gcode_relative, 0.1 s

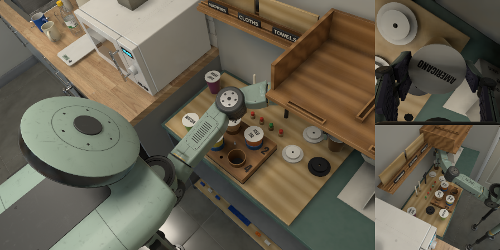R 825 -266 119, 6 0 -100, 51 -86 3, 72. Base. Camera 153 -484 1128, 27 55 -79, 72 -66 -21

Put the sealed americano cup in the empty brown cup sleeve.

G91 G1 X-17.1 Y8.1 Z0.6 A-0.1 B-2.6 C-0.3 S63.4
